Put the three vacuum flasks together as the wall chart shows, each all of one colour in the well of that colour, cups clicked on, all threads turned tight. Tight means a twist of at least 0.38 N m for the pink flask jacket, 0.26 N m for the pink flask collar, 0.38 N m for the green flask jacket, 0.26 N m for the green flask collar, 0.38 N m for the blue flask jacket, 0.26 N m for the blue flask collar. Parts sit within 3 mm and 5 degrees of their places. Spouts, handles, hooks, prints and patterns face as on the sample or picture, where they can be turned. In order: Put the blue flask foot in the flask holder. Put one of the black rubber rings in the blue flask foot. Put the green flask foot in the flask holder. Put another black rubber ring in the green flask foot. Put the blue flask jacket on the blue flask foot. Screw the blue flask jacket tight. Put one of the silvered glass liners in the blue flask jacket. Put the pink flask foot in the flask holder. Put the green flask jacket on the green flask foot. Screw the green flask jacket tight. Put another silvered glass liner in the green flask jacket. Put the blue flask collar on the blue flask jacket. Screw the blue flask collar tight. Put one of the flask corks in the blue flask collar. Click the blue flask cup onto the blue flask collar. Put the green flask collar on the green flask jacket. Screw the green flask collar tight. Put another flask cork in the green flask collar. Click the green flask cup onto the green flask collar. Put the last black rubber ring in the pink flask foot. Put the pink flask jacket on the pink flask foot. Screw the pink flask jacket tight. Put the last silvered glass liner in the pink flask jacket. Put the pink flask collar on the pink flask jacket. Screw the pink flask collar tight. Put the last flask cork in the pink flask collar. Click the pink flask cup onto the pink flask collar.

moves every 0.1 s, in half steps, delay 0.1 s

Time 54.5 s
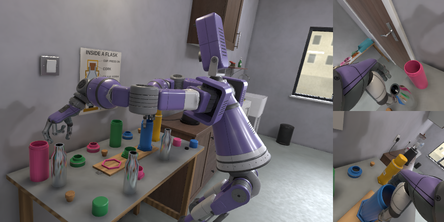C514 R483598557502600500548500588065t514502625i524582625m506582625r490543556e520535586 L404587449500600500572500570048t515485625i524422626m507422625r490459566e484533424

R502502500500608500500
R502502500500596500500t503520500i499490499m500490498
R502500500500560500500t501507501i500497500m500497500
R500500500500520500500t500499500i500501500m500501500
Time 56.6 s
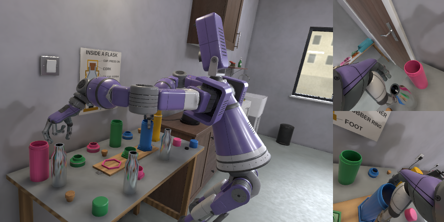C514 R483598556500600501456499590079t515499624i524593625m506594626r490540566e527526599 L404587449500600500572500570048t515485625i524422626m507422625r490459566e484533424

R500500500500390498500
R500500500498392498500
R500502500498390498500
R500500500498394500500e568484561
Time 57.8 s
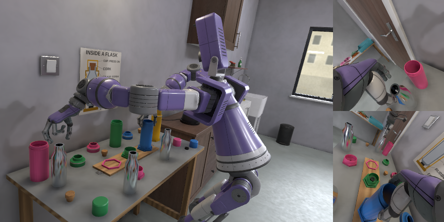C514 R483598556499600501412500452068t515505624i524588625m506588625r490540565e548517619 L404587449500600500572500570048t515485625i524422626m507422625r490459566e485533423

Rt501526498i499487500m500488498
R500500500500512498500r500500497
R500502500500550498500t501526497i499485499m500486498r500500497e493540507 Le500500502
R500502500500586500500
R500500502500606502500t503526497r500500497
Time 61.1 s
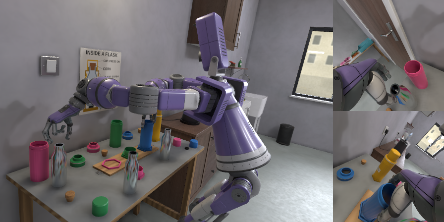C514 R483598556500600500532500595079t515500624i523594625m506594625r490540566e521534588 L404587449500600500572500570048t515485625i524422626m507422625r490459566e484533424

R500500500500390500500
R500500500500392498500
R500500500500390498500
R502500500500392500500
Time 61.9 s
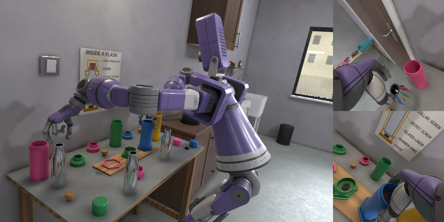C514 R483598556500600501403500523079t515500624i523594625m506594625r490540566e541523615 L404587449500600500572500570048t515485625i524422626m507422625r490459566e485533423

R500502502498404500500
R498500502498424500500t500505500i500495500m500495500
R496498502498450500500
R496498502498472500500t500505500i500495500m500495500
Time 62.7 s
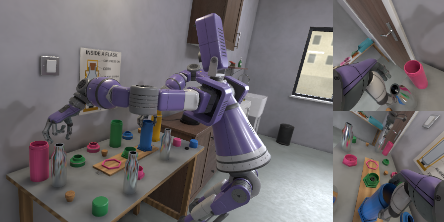C514 R483598556500600500412500452067t515506624i524588625m506588625r490541565e548517619 L404587449500600500572500570048t515485625i524422626m507422625r490459566e485533423

R500500500500500500500t501522498i499489500m500489499r500500497
R500502498500518500500t501524498i499488500m500489499r500500497
R502502500500558498500t502525498e491544505 Le502500500
R500502500500592500500r500500497
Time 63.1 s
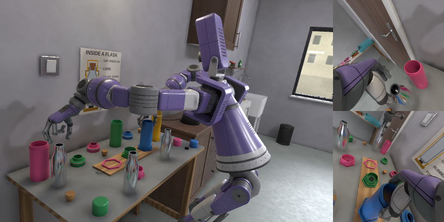C514 R484598556501600501405501469065t514507625i524588625m506588625r490541561e548521620 L404587449500600500572500570048t515485625i524422626m507422625r490459566e485533423

R498502500500608502500m500488498
R498502500500612502500r500501497
R500502500502612500500e427518430
R500502500502612500500
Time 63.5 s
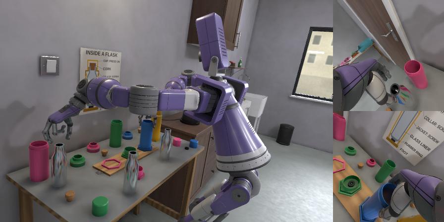C514 R483598556500600500412500547065t515507625i524587626m507588625r490541558e535528610 L404587449500600500572500570048t515485625i524422626m507422625r490459566e485534423

R500502500502614500500t503525497r500501498e434512415
R500502500502614500500e446508420
R500502500502612500500e456490421
R500500500502612500500e465518434
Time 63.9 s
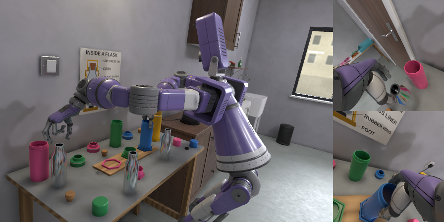C514 R483599556500600500476500597065t515507625i524587626m507587625r490542556e524529594 L404587449500600500572500570048t515485625i524422626m507422625r490459566e485533423

R500502500502610500500
R500502502500612500500
R500502502500612500500e487520467
R500502500500608500500e493506475
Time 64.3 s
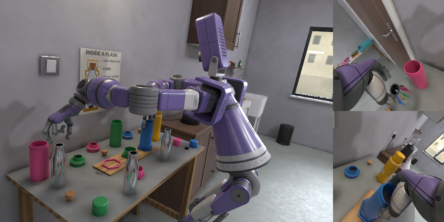C514 R483599556500600500555500583065t515507625i524587626m507587625r490542556e519536585 L404587449500600500572500570048t515485625i524422626m507422625r490459566e485533423

R500502500502606500500
R500500502502584500500t502514499i499493500m500494499
R502500500500544500500t500501500i500499500m500499500
R502498500t500499500i500501500m500501500
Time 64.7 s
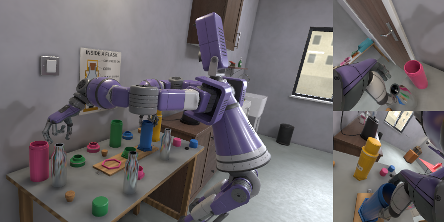C514 R483599556500600500592500539067t515506624i524587626m507588625r490542556e519538583 L404587449500600500572500570048t515485625i524422626m507422625r490459566e485533423

R500498500t500499500i500502500m500502500
Rt500499500i500503500m500503500
Rt500499500i500503500m500503500
Rt500495500i500504500m500505500r500499503
Rt500495500r500499505
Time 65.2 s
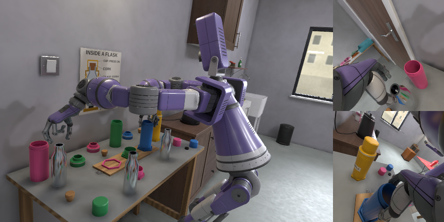C514 R483598556500600500592500538073t515503624i524591626m507591625r490542556e519538583 L404587449500600500572500570048t515485625i524422626m507422625r490459566e485533423

Rt500497500r500499506
R500500500500478500500r500499506
R500500500500442500500r500499505
R500500500500414500500
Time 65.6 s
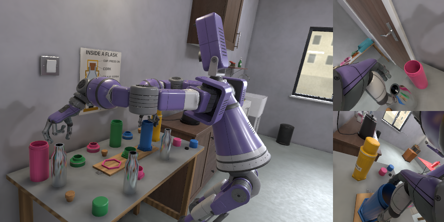C514 R483598556500600500587500550080t515499624i524593626m507594625r490541563e519537583 L404587449500600500572500570048t515485625i524422626m507422625r490459566e484533424

R500502500500400500500r500500502e505482515
R500500500500390500500e509490527
R502500500500388500500e516494540
R500498500500390500500
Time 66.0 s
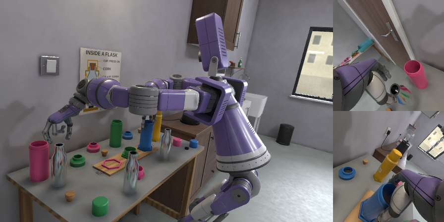C514 R483599556500600500528500596079t515499624i524593626m507594625r490540566e521534589 L404587449500600500572500570048t515485625i524422626m507422625r490459566e485533423

R500500500502390500500
R500502500500390498500
R502500500500392498500
R502500500500392500500
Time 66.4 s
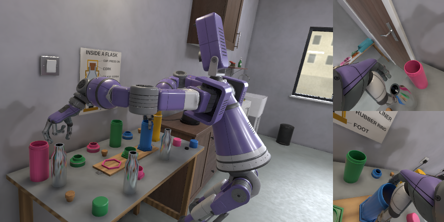C514 R483599556500600501448500586079t515499624i524593626m507594625r490540566e528527600 L404587449500600500572500570048t515485625i524422626m507422625r490459566e485533423

R500500500500388500500
R500500500500392498500
R500500502498390498500
R500500502498398500500e563480553
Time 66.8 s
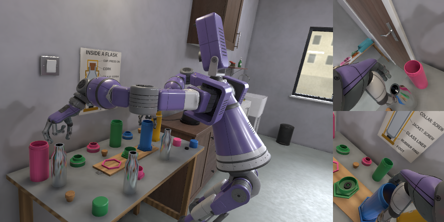C514 R484599556500600501402500519080t515499624i524593626m507594625r490540566e542523616 L404587449500600500572500570048t515485625i524422626m507422625r490459566e485533423

R500500502498408500500t500501500m500499500
R498498502498426500500t500505500i499496500m500495500
R496498502498452500500
R496500502500478500500t500505500i500496500m500495500
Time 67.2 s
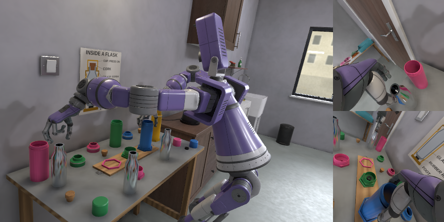C514 R484599556500600501409500458075t515502624i524591626m507592625r490540566e548517619 L404587449500600500572500570048t515485625i524422626m507422625r490459566e485534423

R498500500500492500500t500501500i500501500m500499500
Rt500507500i500498500m500497500r500500499
Rt501517500i499493500m499492499r500500497
Rt502526498i499487500m499487499
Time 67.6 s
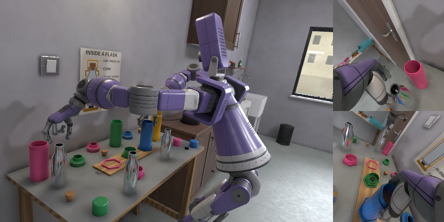C514 R483599556500600501412500452068t515506624i524589626m507589625r490540566e548516619 L404587449500600500572500570048t515485625i524422626m507422625r490459566e485534423

Rr500500497
R500502500500520498500t502526497i499486500m500485498r500500497
R500502500500550498500
R500502500500578500500t502527497r500500497
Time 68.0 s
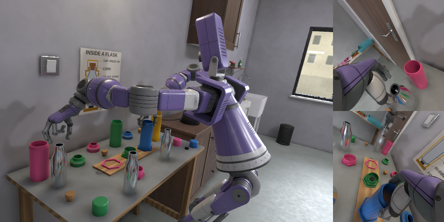C514 R483599556501600501408501462065t514507625i523588626m506588625r490540561e547519619 L404587449500600500572500570048t515485625i524422626m507422625r490459566e485534423

R500502500500596502500i499487499e458528474
R500502500500600502500r500501497
R500502500502588500500
R500500500502558500500
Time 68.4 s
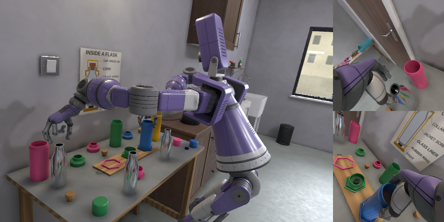C514 R483599556500600500404500528065t514507625i524587625m506587625r490541558e537524612 L404587449500600500572500570048t515485625i524422626m507422625r490459566e485534423

Rr500501498
R500500500500506500500
hold
hold
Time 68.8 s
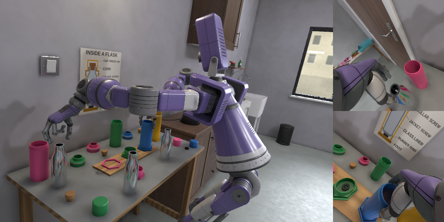C514 R483599556500600500411500545065t514507625i524587625m506587625r490542556e535525610 L404587449500600500572500570048t515485625i524422626m507422625r490459566e485534423

R500500500502506500500
R500500500500516500500
R500502500500516500500
hold
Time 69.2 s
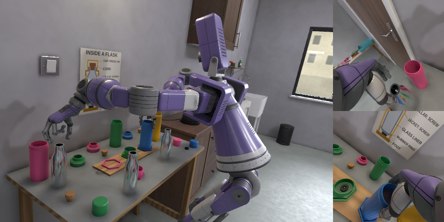C514 R483599556500600500414500551065t514507625i524587625m506587625r490542556e534525608 L404587449500600500572500570048t515485625i524422626m507422625r490459566e485534423

hold
R500500502500538500500
R500500502500572502500t504527497m500486498r500501500
R500502498502554502500
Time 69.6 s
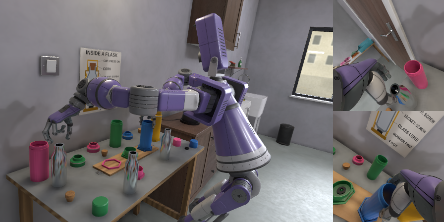C514 R483599556500600500426500567065t514507625i524587625m506587625r490542556e530527603 L404587449500600500572500570048t515485625i524422626m507422625r490459566e485534423

R500502498502520500500
hold
hold
R500500500500526500500
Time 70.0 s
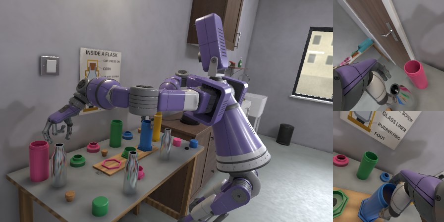C514 R483599556500600501438500578065t515507625i524587625m507587625r490543556e528528601 L404587449500600500572500570048t515485625i524422626m507422625r490459566e485534423

R500500500500546500500
R498502500500534500500
hold
R500500500500502502500
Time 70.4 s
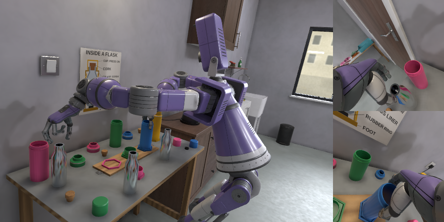C514 R483599556500600500457500590065t515507625i524587625m507587625r490543556e526530598 L404587449500600500572500570048t515485625i524422626m507422625r490459566e484534423

hold
hold
R500502500500546500500e482484462
R500502500500586500500
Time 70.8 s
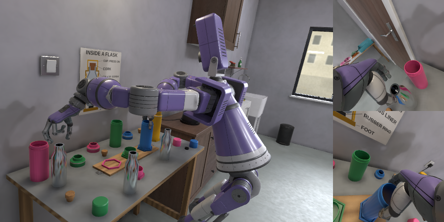C514 R483599556500600500460500592065t515507625i524587625m507587625r490543556e524529595 L404587449500600500572500570048t515485625i524422626m507422625r490459566e485534423

R500500500502566500500
R500500500
hold
hold
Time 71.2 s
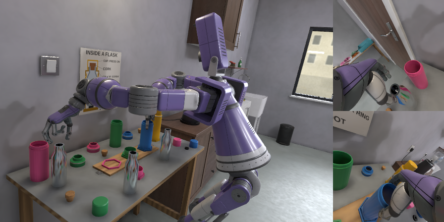C514 R483599556500600500497500600065t515507625i524587625m507587625r490543556e522530590 L404587449500600500572500570048t515485625i524422626m507422625r490459566e485534423

R500500500500546500500e491538485
R500502500500584500500
R500502500502566500500
Rt501527497
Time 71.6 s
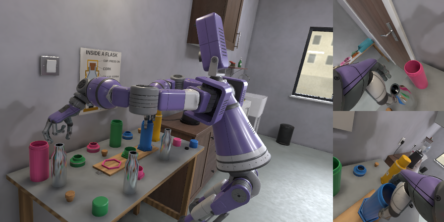C514 R483599556500600500533500594065t515507625i524587625m507587625r490543556e520537587 L404587449500600500572500570048t515485625i524422626m507422625r490459566e485533423

R500500500500504500500
hold
hold
R500502500500544500500e494488483
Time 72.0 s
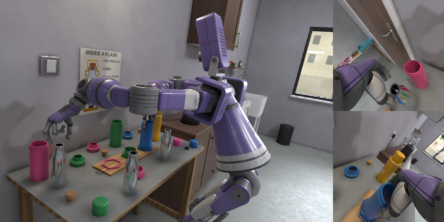C514 R483599556500600500538500592065t515507625i524587625m507587625r490543556e520537587 L404587449500600500572500570048t515485625i524422626m507422625r490459566e485533423

R502502500500584500500
R500500500502566500500e494500483
Rt506527497
R502500500500504500500
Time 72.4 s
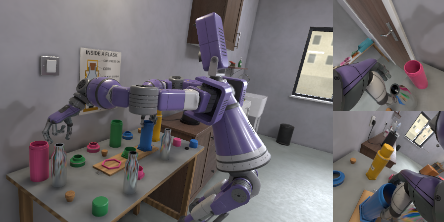C514 R483599556500600501571500570065t509508624i525587625m507588625r490543556e519536583 L404587449500600499572500570048t515485625i524422626m507422625r490459566e484534423

Rt510527497
R500502500500504500500
R500502500500524500500t511527497i497487500
R500502500500540500500
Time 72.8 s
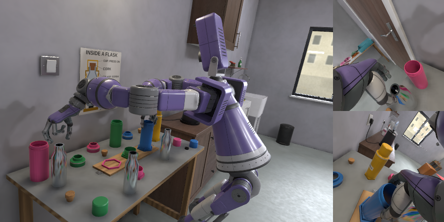C514 R483599556499600500573500568065t511507624i525587625m507588625r490543556e519537583 L404587449500600500572500570048t515485625i524422626m507422625r490459566e485534423

R500502500500530500500
Rt512527497
hold
Rt514528496
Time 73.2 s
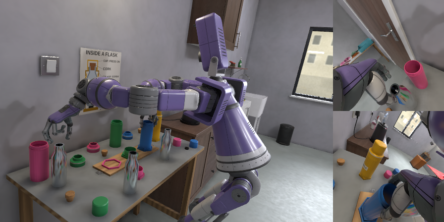C514 R483599556500600500583500556065t511507624i525587626m508588625r490543556e519537583 L404587449500600500572500570048t515485625i524422626m507422625r490459566e485534423

Rt511521499i497491500m498489499 L500502500i500501500
R500500500t503507500i499497500m499496500 L500514502
Rt499500500i500501500m500501500 L500526502t500497500i500503500m500503500
R500500500t499499500i500501500 L500534502502502500500t500494500i500501500m500502500
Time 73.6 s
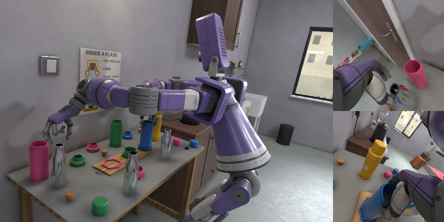C514 R483599556500600500583500556066t511506624i525587626m507588625r490543556e519537583 L404589449500600500572500570048t515485625i523422626m507422625r490459566e484534424

R500496500500502500500t500499500i500502500m500502500 L500538502t501490498i500503499m500504499r500500498
R500480500500488500500t501498500i500502500m500502500e498476498 L500532500t500496500i500505500m500504500r500501500
R502460502500472500500t501495500i500506500m500505500r500499502e502452502 L500520500t500496500m500505500
R513440509500464500500t503492500i499507500m499507500r500499505e510436517 L500508500i500504500m500504500r500500501
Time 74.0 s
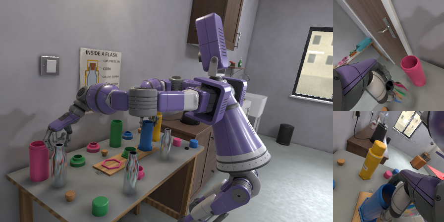C514 R483596556500600500579500561071t511504624i525590626m508591625r490543556e519532584 L404596449500600500572500569036t515478624i524427625m507427625r490460565e484535424

R528430523500464498500t503494500r500497506e521430534 Lt500496500i500505500m500505500
R550446541500464500500t503497500r500498506e535420552 Lt500501500i500505500m500505500
R568470557500464500500t502499500r500499505e552408560 Lt500501500i500505500m499500500e500498500
R578486566500464498500e561410556 Lt500495499i500501499m500501499
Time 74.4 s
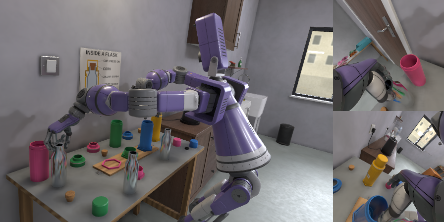C514 R491584562499600500559500581084t514497624i524596626m507597625r490540563e527515594 L404597449500600500572500569032t515478625i524432626m507431626r490460566e484536424

R581494569500466498500r500500502e564438561 Lt501486497i500502499m500503499r500500498
R581498571500464498500e572448564 L500502500t501484497i499503499m500506499r500500497
R577500574500464498500r500500501e578454560 L500500502t501489498m500505499
R568498579500464498500e586470565 L500498500t501489498i499506499m500507498r500500497
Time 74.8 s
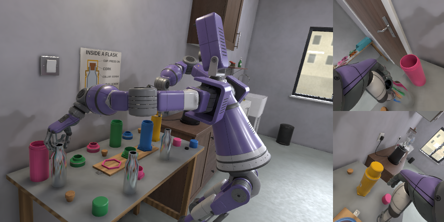C514 R509583577499600500535500594085t514497624i524596626m507597625r490540566e542502607 L404597449500600500572500569029t515475624i524431625m506430625r490460564e484535424

R560498585500464498500e595492574 L500494500r500500497
R551500592500464498500e606512579 L502480502500506500500t501488497
R542500597502464500500 L507464511500512500500r500500497
R534500598502464500500e628536567 L521450528500514500500t501487497
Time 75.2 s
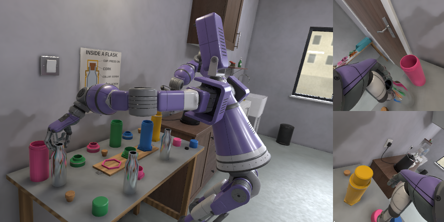C514 R521583596500600500509500600085t514497624i524596626m507597625r490540566e566503624 L404594450500600500574500567029t515475624i524431625m507431625r490460561e485535423

R526500601502464500500e637556560 L537442548500514500500t501486496i499507498m499507497r500499497
R516502602500464500500e634572546 L548446561500514500500t501485496m499508497
R509502607500464500500e631582532 L551450572500514500500t501484496i499508498m499509497r500499498
R505510607502464500500e617580516 L553456574500512500500m500508497r500499499
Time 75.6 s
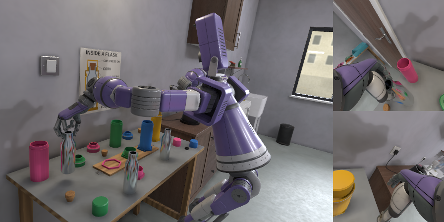C514 R526583618500600500481500598085t514497624i524596626m507597625r490540566e595517634 L412583460500600500581500559029t515475624i524432625m506431625r490459557e487533421

R505520605502464500500 L555460574500514498500r500499499
R505536593502464500500 L555460574500514498500r500499499
R502550577502464500500 L557464574500514498500
R501554550502464500500 L556464576500514500500e479480524
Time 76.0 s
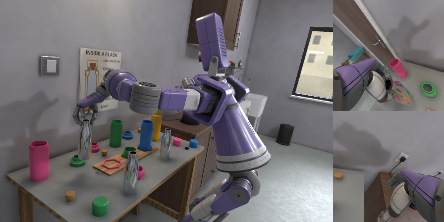C514 R527588639500600500455500590085t514497624i524596626m507597625r490540566e612529633 L424574476500600500587500550028t515475624i524432625m506431625r490458556e484531424

R499548526500466502500e531530493 L556462578500514500500e477474530
R499530508500480502500 L555462576500514498500e476470536
L555464574500514498500
L556462576500514500500
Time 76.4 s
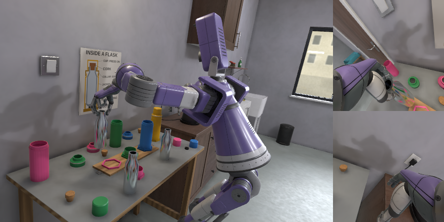C514 R527596644500600501439499579085t514497624i524596626m507597625r490540566e617533632 L436566493500600500591500541028t515475624i524432625m506431625r490457556e479525431

R500502500500500500500 L556464576500514498500
L556464578500514498500e476462558
L555464576500514500500e482450558
L557462574500514500500e490438559
